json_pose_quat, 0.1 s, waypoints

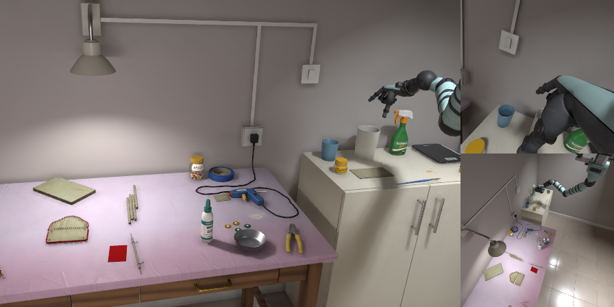R 666 12 354, 20 36 -91, 95 16 27, 72, tips 15 -12 123, 26 105 125, 5 44 74, -11 40 66, -27 38 59. Base. Camera -1133 733 860, 92 -6 -38, -4 -100 6
{"arm": {"position": [0.666, 0.012, 0.354], "rotation": [0.034, -0.613, -0.762, -0.206], "gripper": 0.072, "thumb": [0.015, -0.012, 0.123], "index": [0.026, 0.105, 0.125], "middle": [0.005, 0.044, 0.074], "ring": [-0.011, 0.040, 0.066], "little": [-0.027, 0.038, 0.059]}, "base": [0.000, 0.000, 0.000]}

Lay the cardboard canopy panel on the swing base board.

{"arm": {"position": [0.667, 0.014, 0.355], "rotation": [0.033, -0.614, -0.761, -0.206], "gripper": 0.071, "index": [0.026, 0.104, 0.124], "middle": [0.005, 0.043, 0.075], "little": [-0.027, 0.038, 0.060]}, "base": [-0.016, -0.007, -0.037]}
